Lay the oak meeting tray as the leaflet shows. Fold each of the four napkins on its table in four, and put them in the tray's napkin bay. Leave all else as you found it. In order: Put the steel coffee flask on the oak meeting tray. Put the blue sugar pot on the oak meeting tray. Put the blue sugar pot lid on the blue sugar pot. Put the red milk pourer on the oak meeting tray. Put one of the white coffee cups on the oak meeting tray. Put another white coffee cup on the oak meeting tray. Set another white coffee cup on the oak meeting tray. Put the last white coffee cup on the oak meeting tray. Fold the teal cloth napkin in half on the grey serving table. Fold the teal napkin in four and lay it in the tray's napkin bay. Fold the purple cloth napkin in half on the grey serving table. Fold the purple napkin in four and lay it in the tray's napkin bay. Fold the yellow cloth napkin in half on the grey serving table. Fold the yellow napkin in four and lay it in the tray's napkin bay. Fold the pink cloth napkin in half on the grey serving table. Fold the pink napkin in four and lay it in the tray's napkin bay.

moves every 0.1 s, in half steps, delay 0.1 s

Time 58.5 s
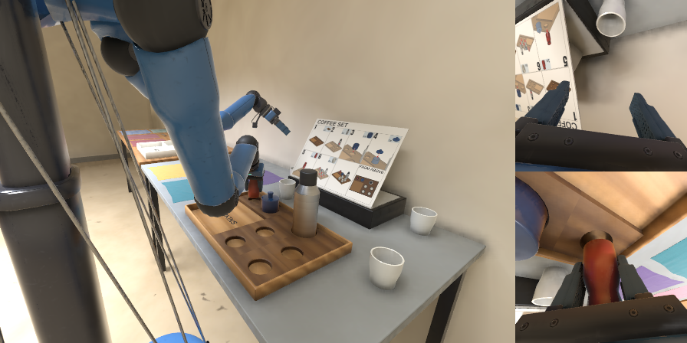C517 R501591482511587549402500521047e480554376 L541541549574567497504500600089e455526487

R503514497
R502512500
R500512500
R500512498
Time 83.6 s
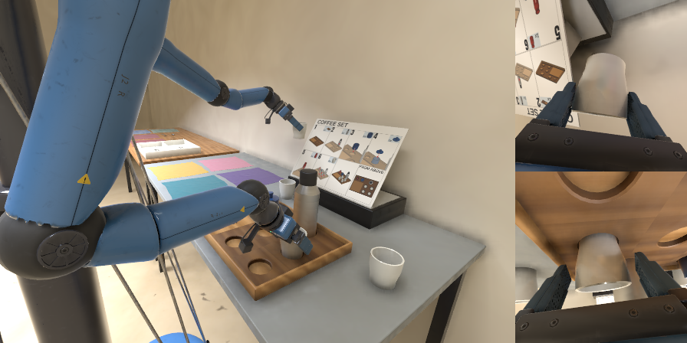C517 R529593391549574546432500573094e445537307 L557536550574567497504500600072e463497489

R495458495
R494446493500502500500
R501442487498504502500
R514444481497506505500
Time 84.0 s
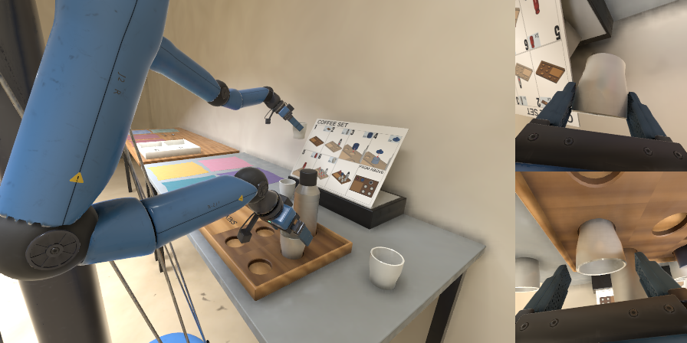C517 R528583390549575545432500574094e444536305 L557536550574567497504500600072e463497489

R540456469495512507500
R565470459492520512500
R580480454489524515500
R588488451489524517500
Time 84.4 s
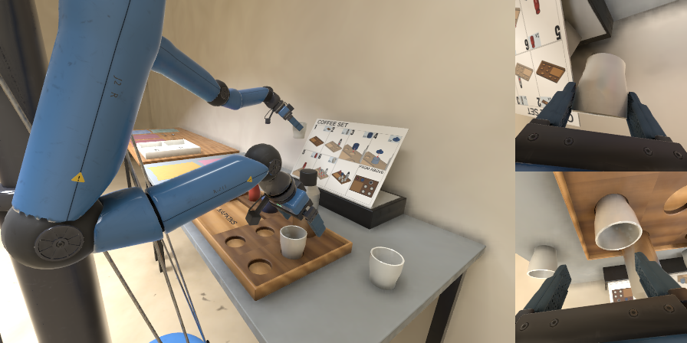C517 R536575383548579538439499579094e444538314 L556536550574567497504500600072e463497489

R590496450489524517500
R590500452489524515500
R586512461489524515500
R582522472491522514500
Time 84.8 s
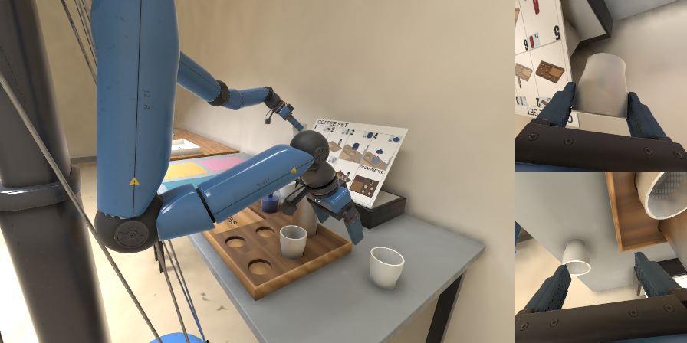C517 R556574373543587523454499589094e459544329 L557536550574567497504500600072e463497489

R570526483494516511500
R557526488496512509500
R539520492495508507500
R525512495497506505500
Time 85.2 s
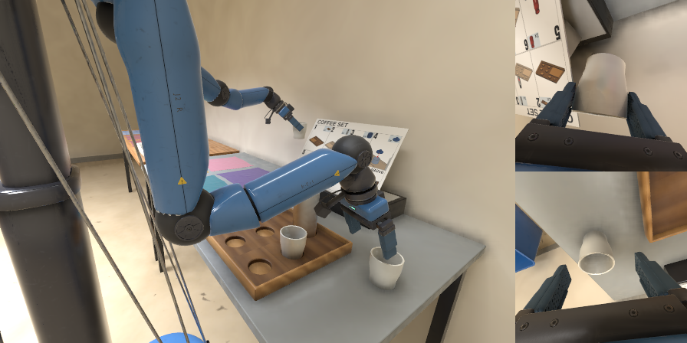C517 R573580368536592513467500595094e478545337 L557536550574567497504500600072e463497489

R512506497
hold
hold
L494500491
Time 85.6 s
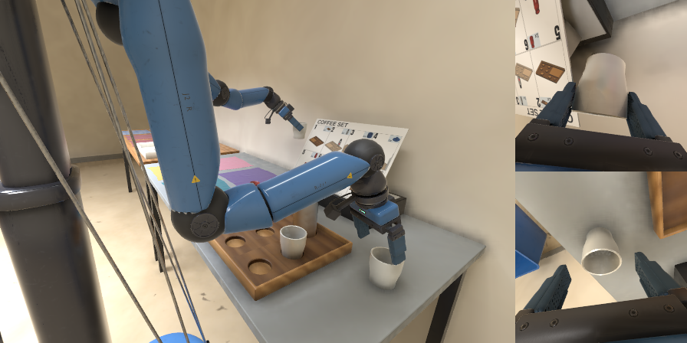C517 R575581368535593511469500595094e480545337 L557536550574567497504500600072e464497489

L488502480
L478508466
L472510453
L462514439
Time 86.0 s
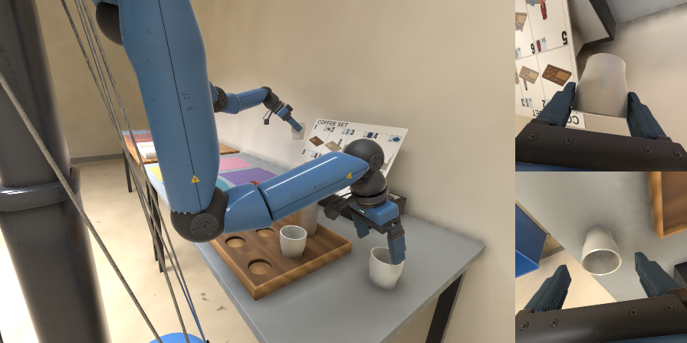C517 R575581368535593511469500595094e480545337 L554537546574567497504500600072e461505485

L456514430
L453518422
L450518421
L448520419500500500494
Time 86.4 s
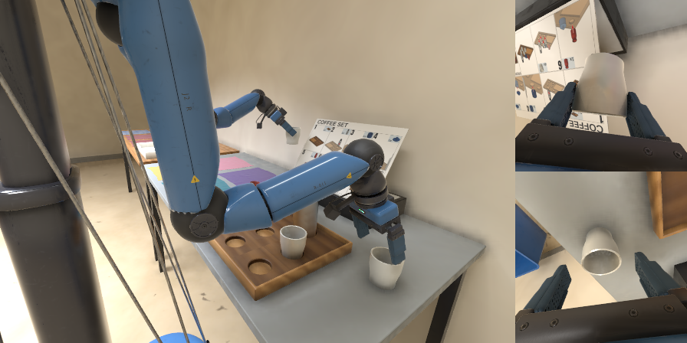C517 R575581368535593511469500595094e480545337 L545541531574567498503500600071e452522473

L450520419
L450520421
L450520421
L452520418
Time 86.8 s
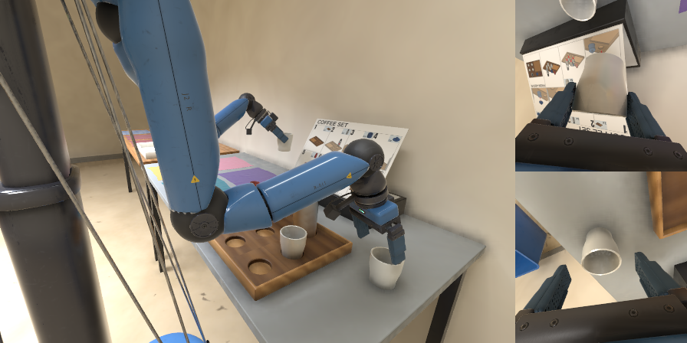C517 R575581368535593511469500595094e480545337 L532546511574567498503500600071e439537454

L453520416
L457520415
L461522414
L467522413
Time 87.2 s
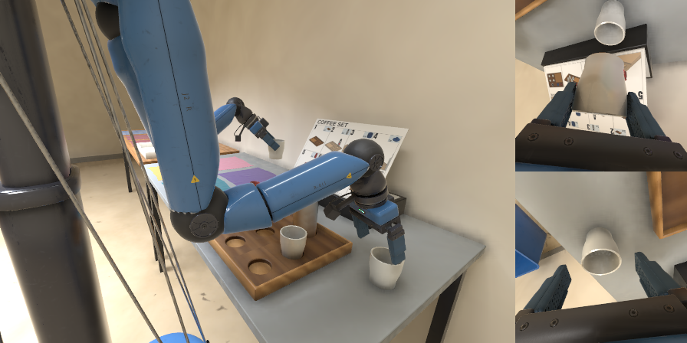C517 R575581368535593511469500595094e480545337 L523550495574567498503500600071e430543443

L471522412
L475522411
L478524409
L482524408
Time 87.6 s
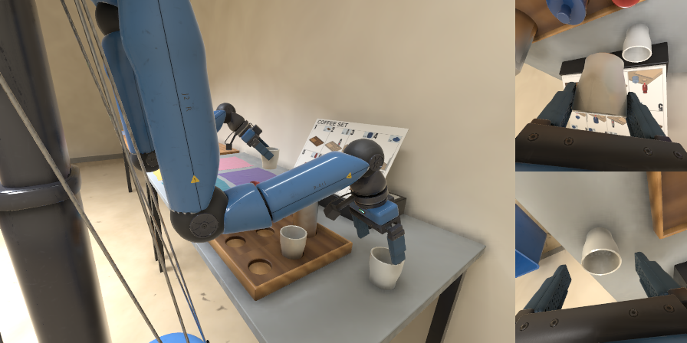C517 R575581368535593511469500595094e480545337 L516556473574567498503500600071e413546425

L484524407
L487522409
L489522408
L488524406
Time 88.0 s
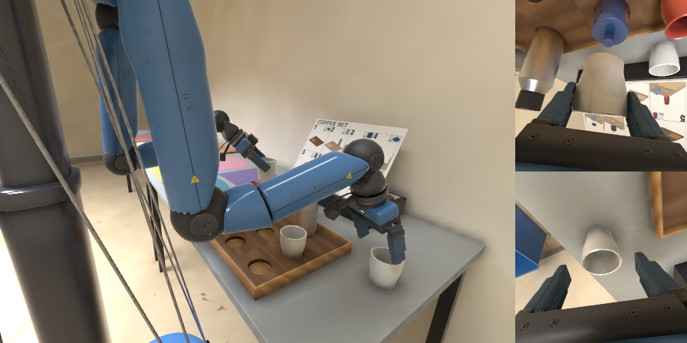C517 R575581368535593511469500595094e480545337 L512561452574567498503500600071e399544419

L488524406
L489524408
L489526410
L495534417
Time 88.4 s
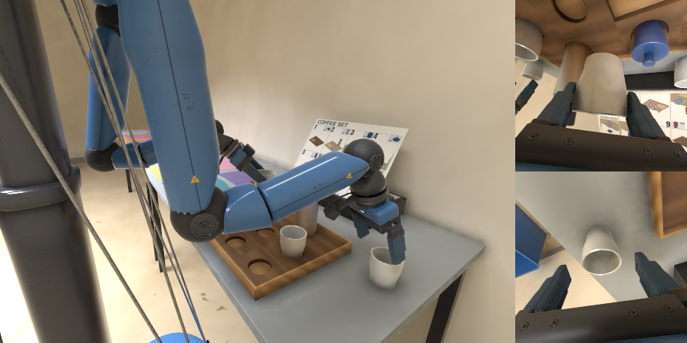C517 R575581368535593511469500595094e480545337 L510566434574567498503499600071e390542421

L499544431
L506552454
L511554473
L509548486
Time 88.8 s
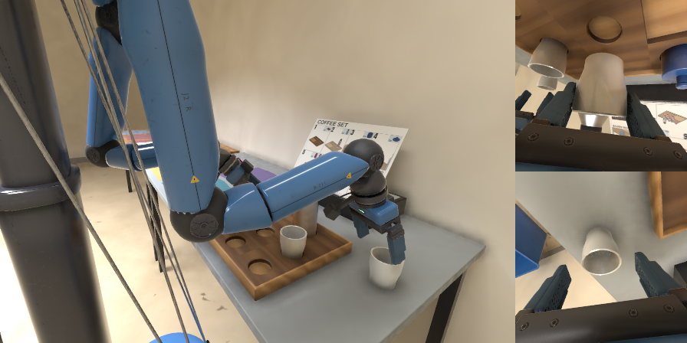C517 R575581368535593511469500595094e480545337 L510575419574567498503500600071e387542428

L503540493
L500532498
L498524500
L500512500
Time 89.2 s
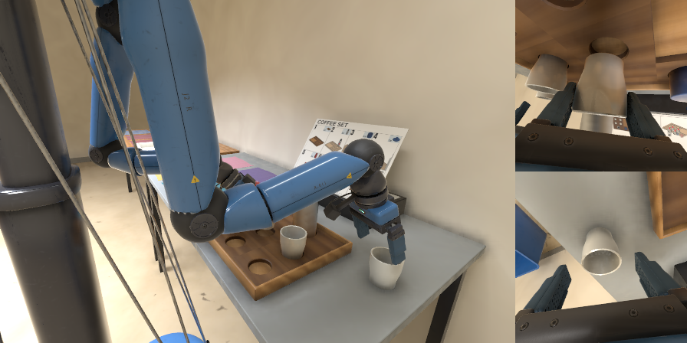C517 R575581368535593511469500595094e480545337 L511586417574567498503500600071e389542428

hold
hold
hold
L500504502
L501510506
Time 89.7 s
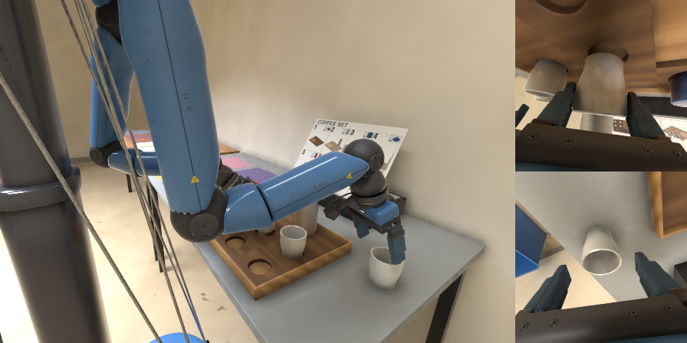C517 R575581368535593511469500595094e480545337 L511587417574567498503500600071e389542428

L501512504
L500510502
L500510500
L498510500
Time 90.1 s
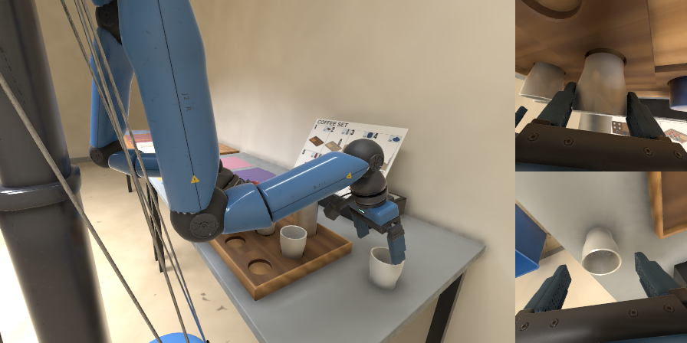C517 R575581368535593511469500595094e480545337 L512590418574567498503500600071e389542428

L498510500
L500510500
L500510500
L500508500
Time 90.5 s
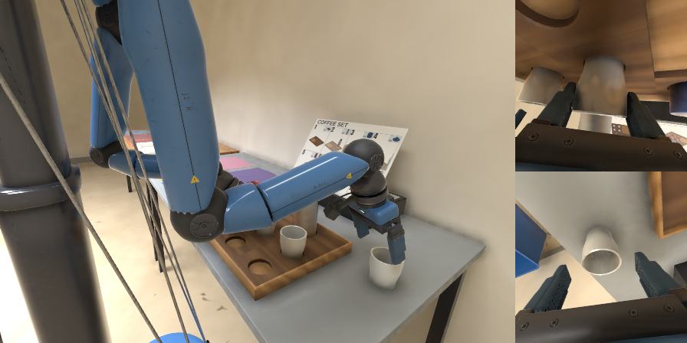C517 R575581368535593511469500595094e480545337 L512592418574567498503500600071e389542428

L500504500
hold
hold
L500504500498500502523
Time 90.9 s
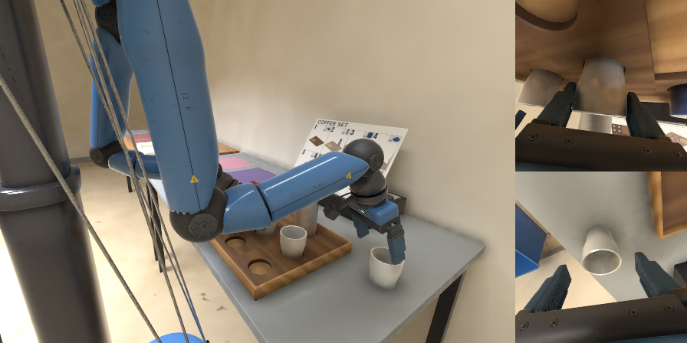C517 R575581367536593511469500595094e480545337 L512592418575567498503500600071e389542428

hold
hold
L498504500500500500500
L500500500
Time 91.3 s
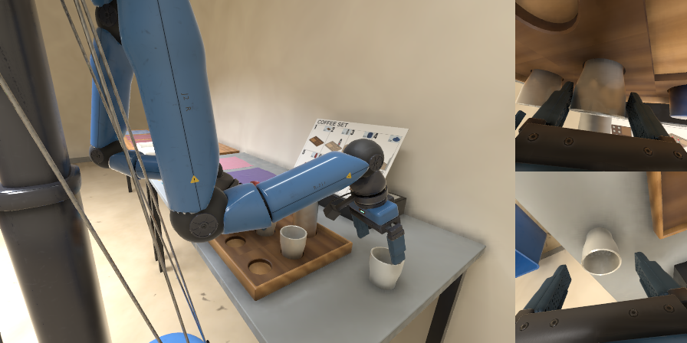C517 R575581368535593511469500595094e480545337 L512593418574567497503500600085e389542428

hold
hold
hold
L498488500
L496476501
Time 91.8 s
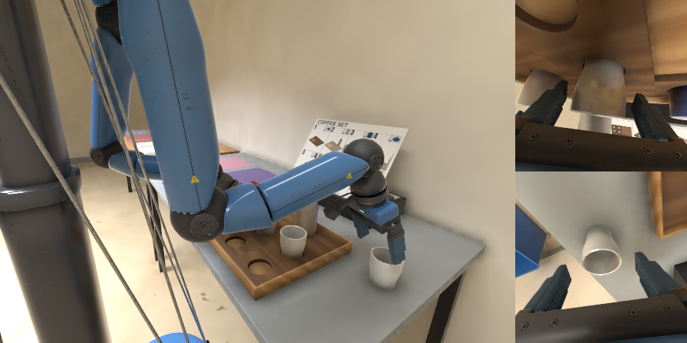C517 R575581368535593511469500595094e480545337 L512593418574567497503500600094e389542428

L494460499
L492448500
L491440506500500502500
L491440516501498504500
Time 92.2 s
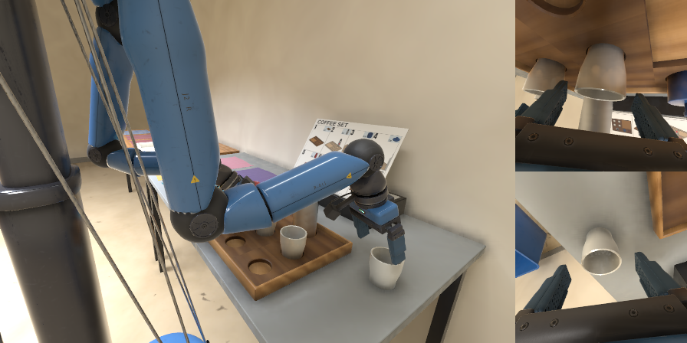C517 R575581368535593511469500595094e480545337 L510583418574567497503500600094e387542428

L496448538500494508500
L503460561499490513500
L507472582497488517500
L510480594498486521500
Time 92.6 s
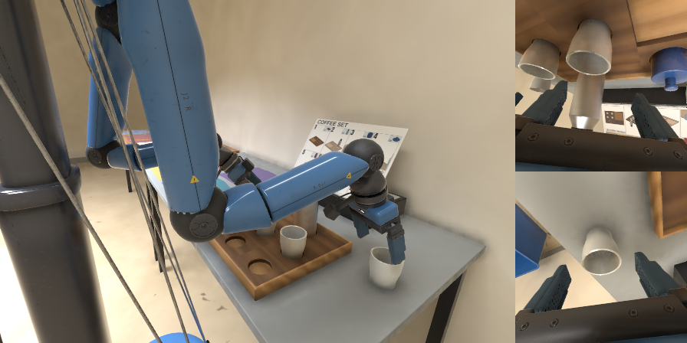C517 R575581368535593511469500595094e480545337 L509573426570571500499500600094e389542425

L511482598499484523500
L511486598499484523500
L515490597498484521500
L521496598498484521500
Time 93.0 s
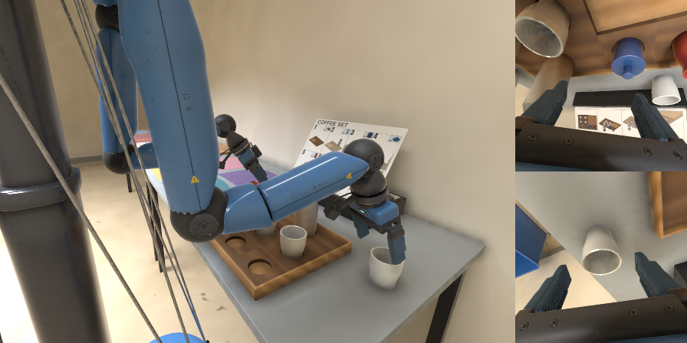C517 R575581368535593511469500595094e480545337 L512569447557582506488501599094e405545423

L527504597498484521500
L532512591498484519500
L539518588496484517500
L541520585496486517500
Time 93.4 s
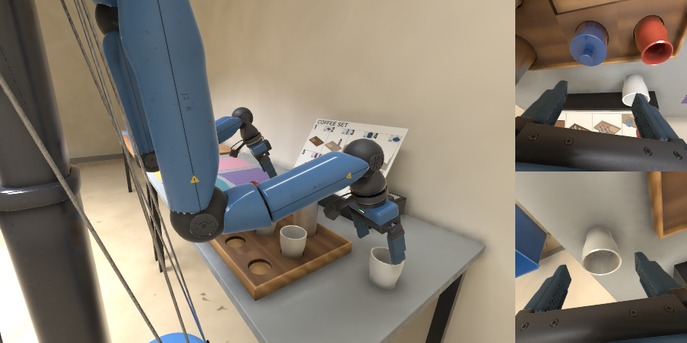C517 R575581368535593511469500595094e480545337 L517570468544589510477501597094e424545430

L540522581497486517500
L539522576497486515500
L532518565497488513500
L527514551498492511500
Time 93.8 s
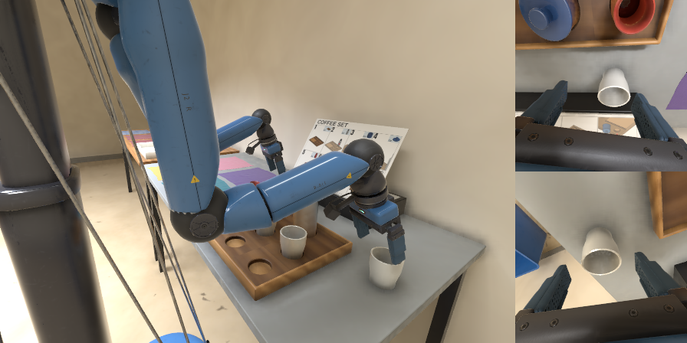C517 R575581368535593511469500595094e480545337 L526575487531595510466501594094e441540442

L518508537499494506500
L511504524499496504500
L506502511
hold
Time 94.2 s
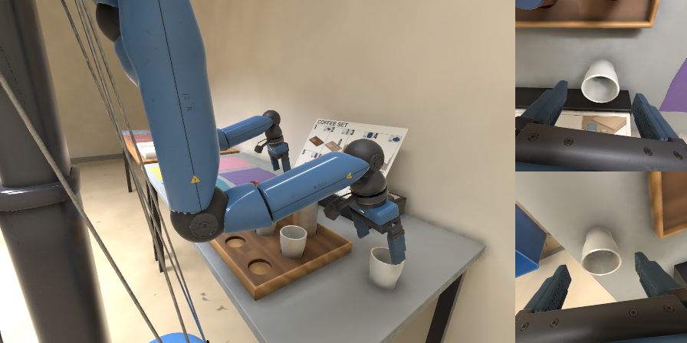C517 R575581368535593511469500595094e480545337 L531578496524597510462500592094e450535448

hold
L500498500
R502500500
R506508501
R513518501
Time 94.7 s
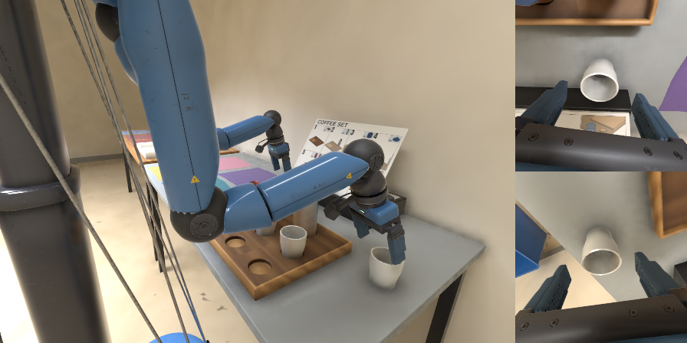C517 R575582368535593511469500595094e480545337 L531578496524597510462500592094e450535448

R519530504
R524540505
R521542504
R517540503
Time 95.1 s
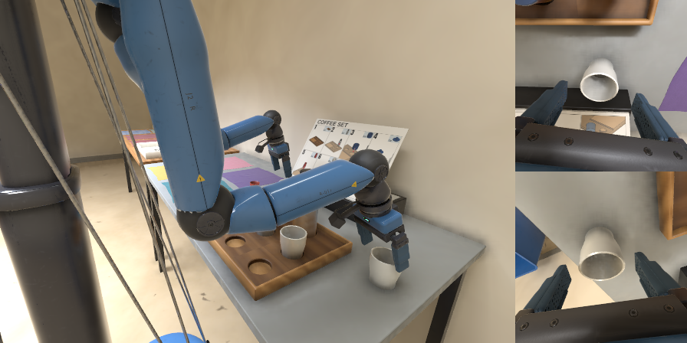C517 R579589368535593511469500595094e483545338 L531578496524597510462500592094e450535448

R509534502
R504524501
R502512502
hold
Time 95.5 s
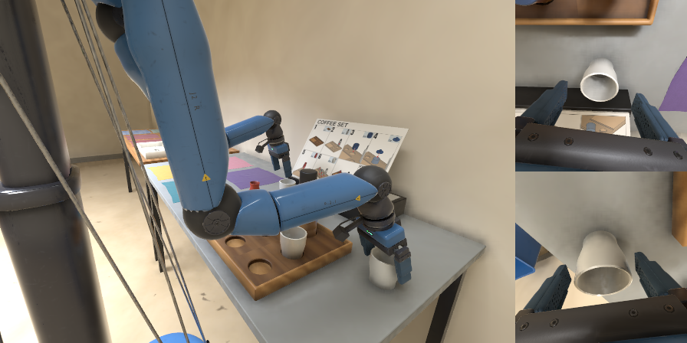C517 R582596369535593511469500595094e484545339 L531578496524597510462500592094e450535448

hold
R500500500500500500494
hold
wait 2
R500498498500500500494
